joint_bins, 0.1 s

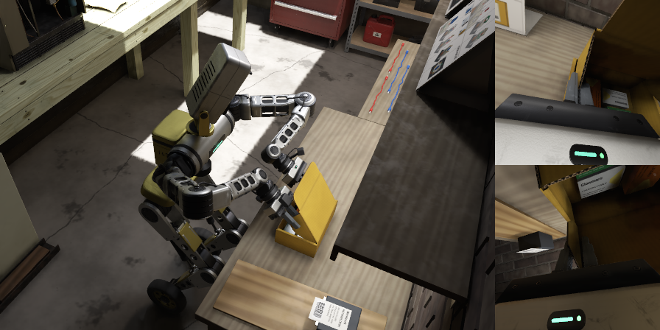R joints 127 35 -121 127 -127 69 106, 490 -123 134, 80 -2 -60, 4 100 3, 18. L joints 97 31 -100 129 -151 94 104, 481 80 109, 89 3 -45, 4 -100 3, 2. Torso joints 286. Base. Camera 713 -1108 1347, -28 66 -70, 90 44 5

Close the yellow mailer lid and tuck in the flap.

139 132 131 138 139 131 127 42 128 128 128 128 128 128 128 1 128 128 128 128
